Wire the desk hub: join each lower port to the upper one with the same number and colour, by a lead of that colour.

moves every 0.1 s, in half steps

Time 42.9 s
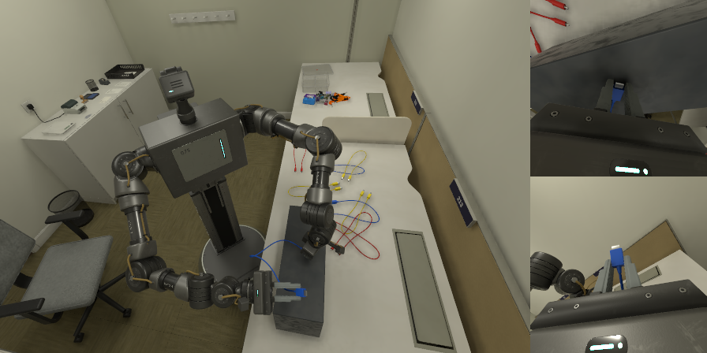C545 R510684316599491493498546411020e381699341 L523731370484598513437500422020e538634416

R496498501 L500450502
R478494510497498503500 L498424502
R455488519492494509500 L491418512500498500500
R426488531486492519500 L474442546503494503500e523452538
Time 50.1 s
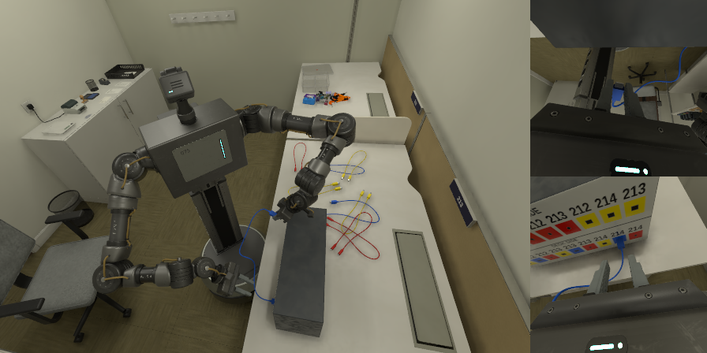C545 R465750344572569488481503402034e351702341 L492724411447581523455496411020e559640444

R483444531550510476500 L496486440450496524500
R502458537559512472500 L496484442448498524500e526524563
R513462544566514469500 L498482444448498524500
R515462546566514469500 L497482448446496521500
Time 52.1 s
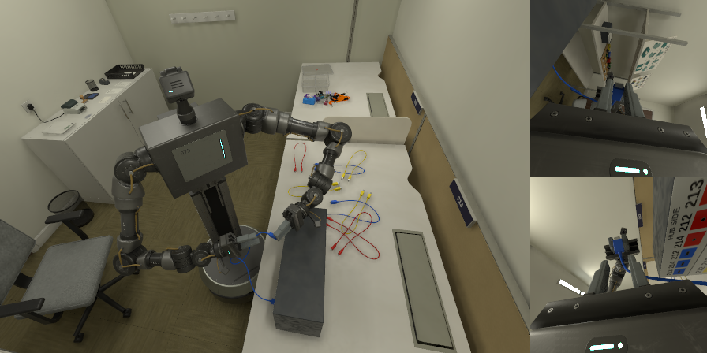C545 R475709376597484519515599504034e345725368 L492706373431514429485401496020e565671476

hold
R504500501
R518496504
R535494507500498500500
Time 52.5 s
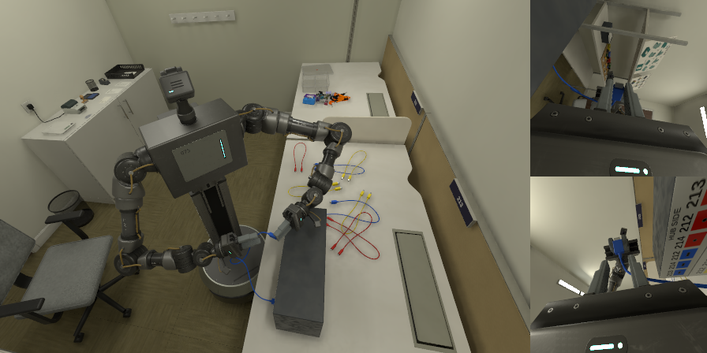C545 R477708376597484519515599504034e346725368 L492706374431514429485401495020e565671476

R551492511 L500500500
R557492512
R553492511
R543494511
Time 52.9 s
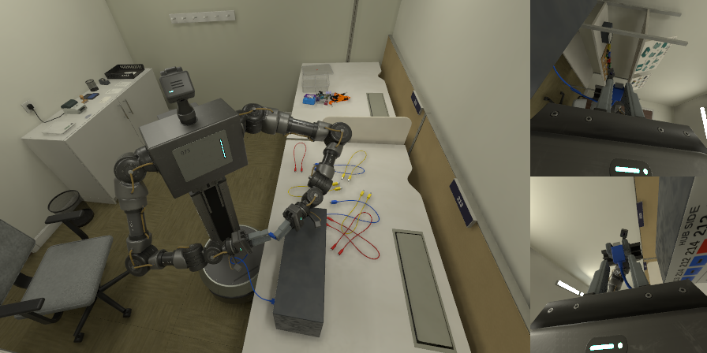C545 R487707378597484520515599505034e356727368 L492706374431514429485401495020e565671476

R527494508
hold
hold
hold
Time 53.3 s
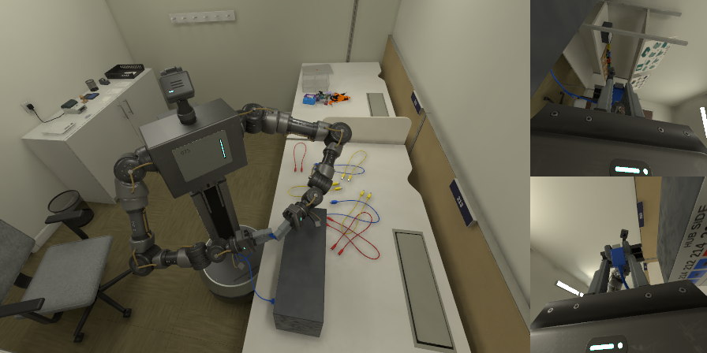C545 R490706379597484520515599504034e360727368 L492706374431514429485401495020e565671476

hold
hold
R498500500
hold
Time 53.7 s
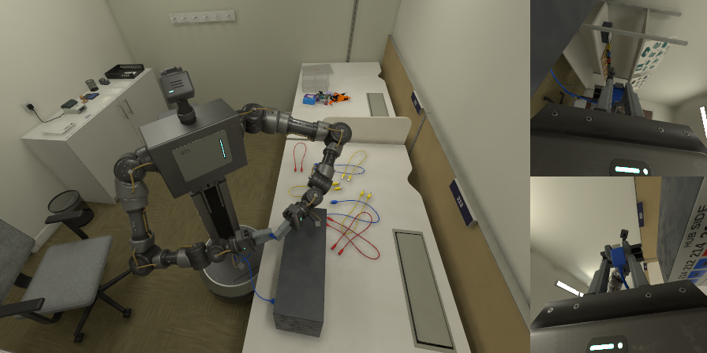C545 R489706379597484519515599504034e360727368 L492706374431514429485401495020e565671476

hold
hold
R500500500500500500466
hold
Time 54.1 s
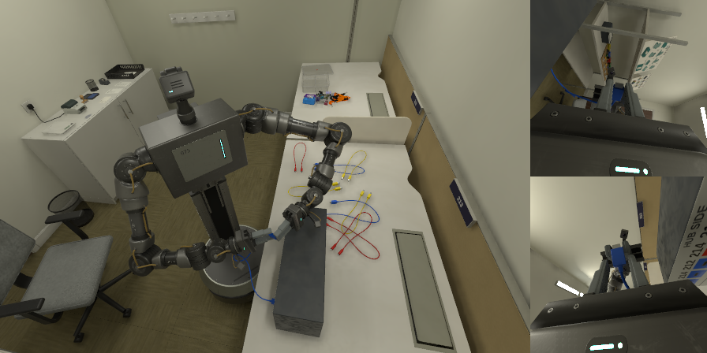C545 R489706379597484519515599504034e360727368 L492706374431514429485401495020e565671476

hold
hold
hold
L500502500
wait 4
R500496500
hold
hold
L500500500500500500500
hold
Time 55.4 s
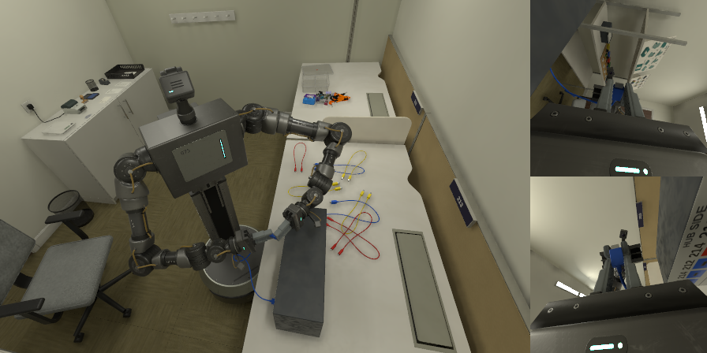C545 R489706379597485519515599504020e360727368 L492705373431513429485401496020e565671476

hold
hold
L500502500500500500512
hold
hold
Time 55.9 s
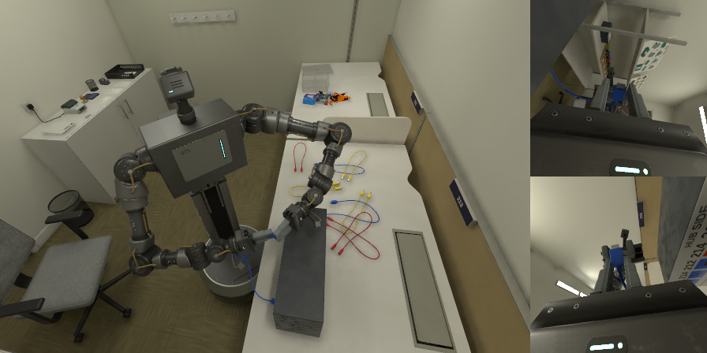C545 R489706379597484520515599504020e360727368 L492706373431513429485401496032e565671476

hold
L503498505
L520496523500500498500
L540496543506500499500
L558496565520498504500
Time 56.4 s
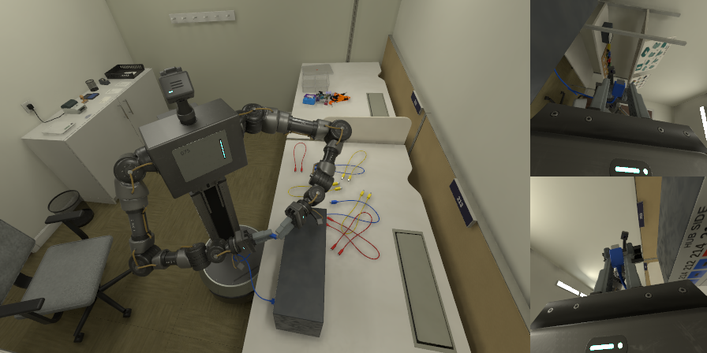C545 R489706379597484519515599505020e360727368 L496705377431515429485401494032e566669481

R501500504 L567498580535496507500
R506504509496502501500 L573504591547494510500
R511510515493504503500 L571512597553492511500
R516516522489504504500 L569518598557486512500
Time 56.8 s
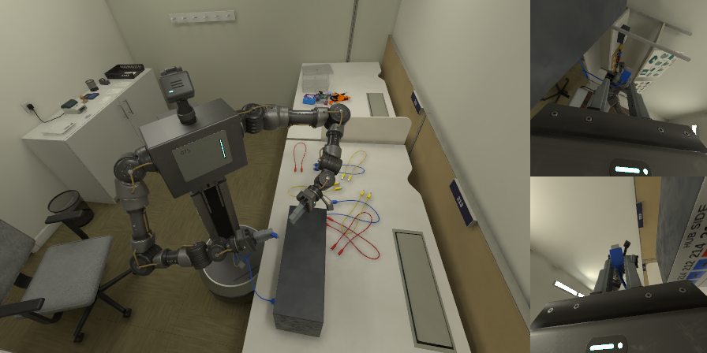C545 R490707380597485519515599503020e361727369 L507706391432527432490405472032e567659499

R519520526487506505500 L567522600555482512500
R522522533482508508500 L567526600555478512500
R523524536478508510500 L566528602553476511500
R521526537473506513500 L565528600551472511500
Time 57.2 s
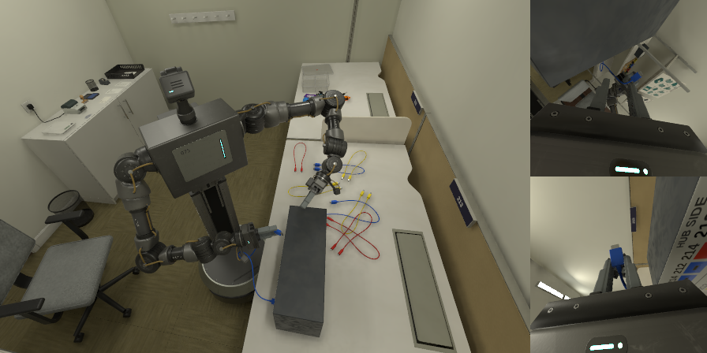C545 R494711386598492516510599490020e364729372 L522711413438548437505423436032e563652517

R518528539470506514500 L565532600551468511500
R513526537468504516500 L563532597549464510500
R509526537468502516500 L563532597547462512500
R503524533468500516500 L563534597543458511500
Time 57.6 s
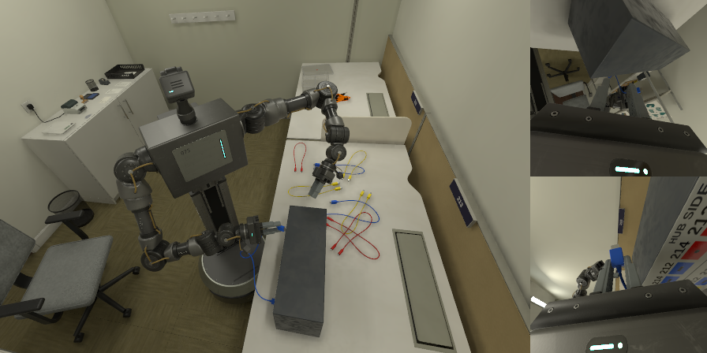C545 R497716393599504514500595470020e368730374 L534716432448563442528448419032e557648531

R499524533468500516500 L562534595541456511500e465492558
R495522532468498516500 L562534595541452511500
R491520531468496516500 L560534592538450512500
R489522530468494518500 L560536592536448512500
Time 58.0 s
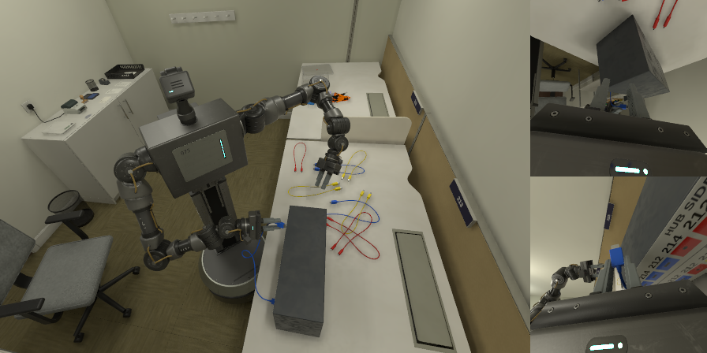C545 R497721399598517512491586450020e370730374 L546723450461574446556472422032e550646542

R487520530468494518500 L559534588532448513500
R486520528468494518500 L561532587532444513500
R482520525468494518500 L560534584530442513500e473496531
R480520524470492518500 L556532581528442514500e476500528
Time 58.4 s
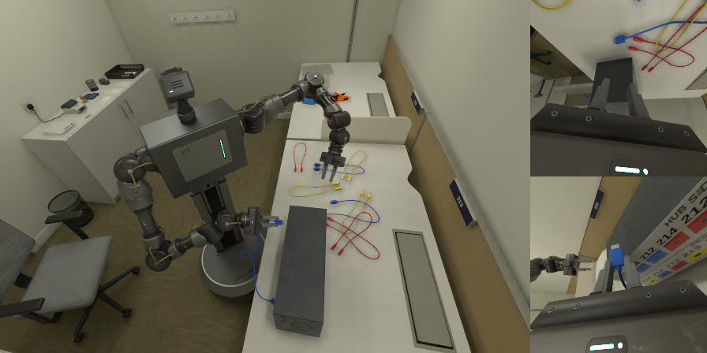C545 R494725405594531511484572432020e372730373 L558729467473582450583493444032e544644549

R479518524470492518500 L555532579525440516500
R477518524470492518500 L555532577523438515500
R477518524470492518500 L554534573521438515500
R475518521470490518500 L553532570521438517500
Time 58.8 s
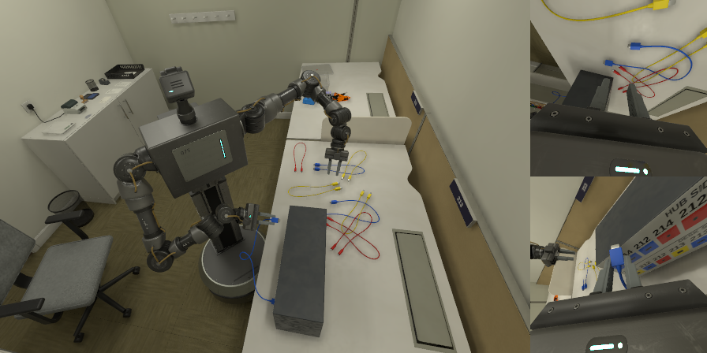C545 R490728409589544508481554418020e375729372 L568736482484587454598509482032e541644553

R475518519470492518500 L551532566521436519500
R474518517470492518500 L550530562521434519500
R476518517470492518500 L547530559518434520500e503510497
R476518515469492520500 L546528555518436520500e506514493
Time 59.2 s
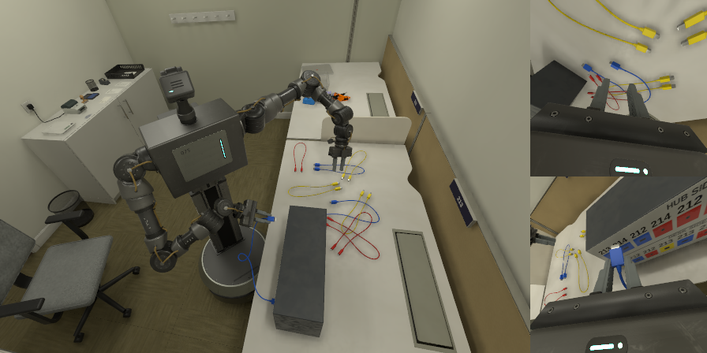C545 R485731412584554504480537409020e379727371 L577741493490591460596520521032e541644553

R476520515469494520500e529504518 L545530550518436522500
R479520512469496520500e524516540 L541528546520436523500
R484522509471496520500e517524553 L537526538519436525500
R491518504472496519500e523518548 L534524534521436527500
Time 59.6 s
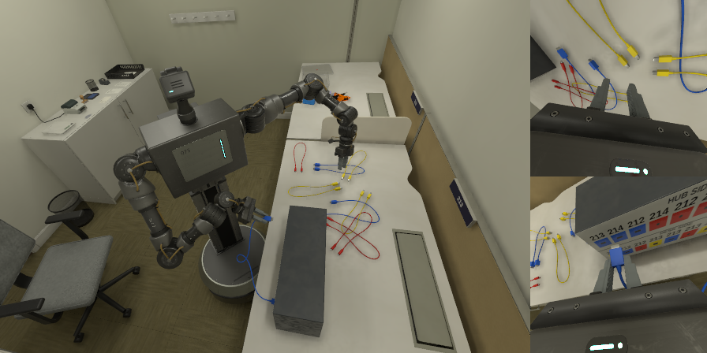C545 R481735415575565494481512403020e383729377 L586747503491594468570529565032e544647549

R500520500476498515500e530504525 L531524529522436529500
R513524497 L528524522524438530500
R526528495 L525522516526440530500
R530530494500500502500 L521520508530442533500
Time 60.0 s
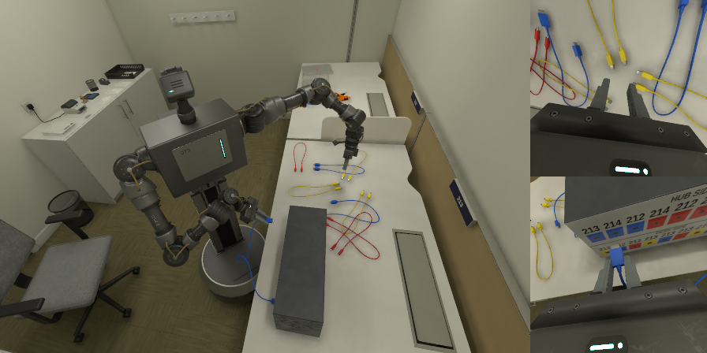C545 R483740415571569487481500402020e390726375 L592752508484596477531527591032e553649538

R529530496 L514518503531444535500
R527530498 L506518499532448540500
R528528494 L497520497531454537500
R526528493 L487532493526464530500
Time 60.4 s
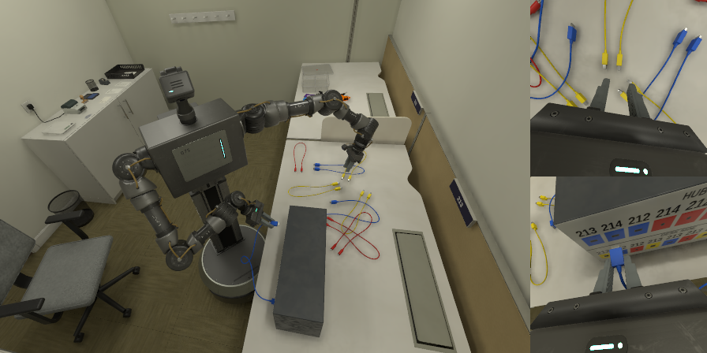C545 R488745414571569486481500402020e398718367 L593755509468594487497512599032e563655517

R524524495 L479542493520476521500
R519520498 L474550497
R515514499 L476544497503496505500
L484528499
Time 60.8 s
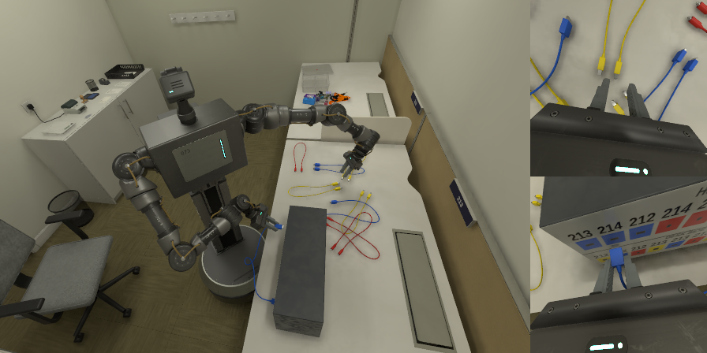C545 R493750413571570487481500402020e402713363 L589764507458590493481499598032e564664508

R502502500
hold
hold
hold
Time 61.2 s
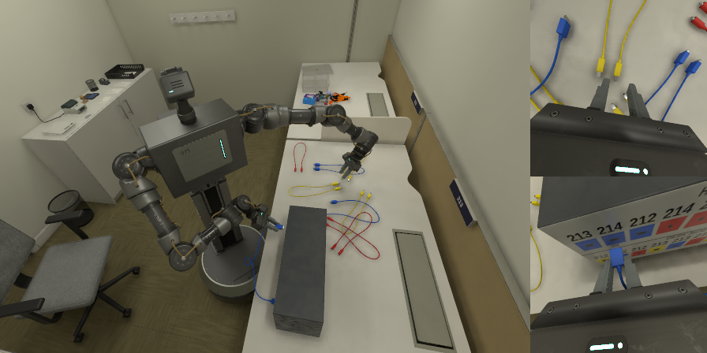C545 R493750413571570487482500402020e403713363 L588765507457590492481500598032e564664508

hold
hold
R500502502
hold
hold
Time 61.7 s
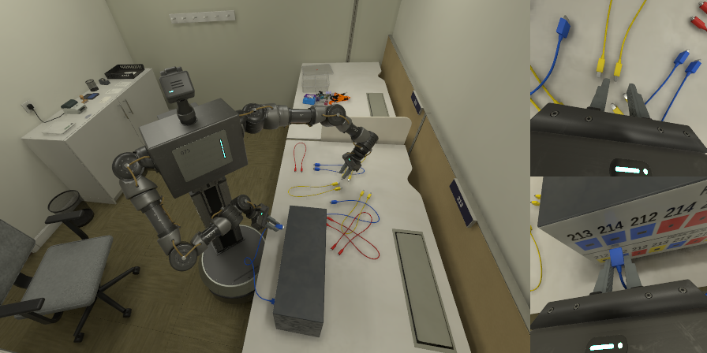C545 R493750413571570487482500402020e403713363 L588765507457590492481500598032e564664508

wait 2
R509502498
R521504496
R530504494
R530502494
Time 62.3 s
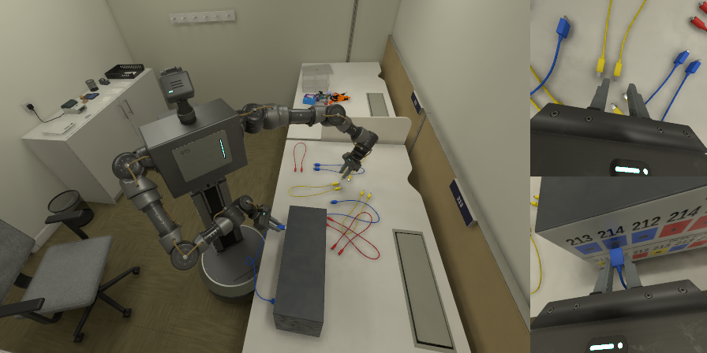C545 R496751412570570487481500402020e405712364 L588765507458590492481500598032e564664508

R526500495
R523498497
R521498498500498498500
R521498498
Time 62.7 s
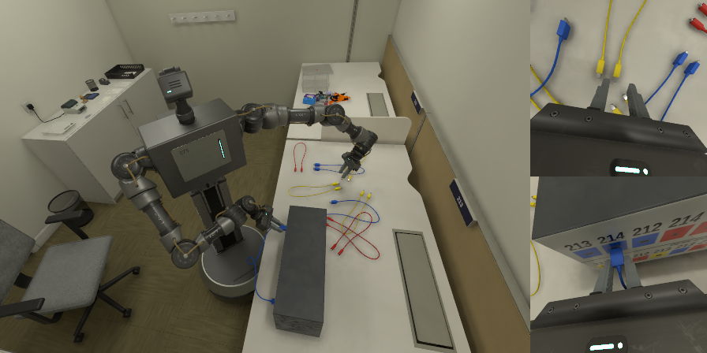C545 R498751412570570487482500402020e406713366 L588765507458590492481500598032e564664508

R523498499
R521498498
R519498498
R521498498
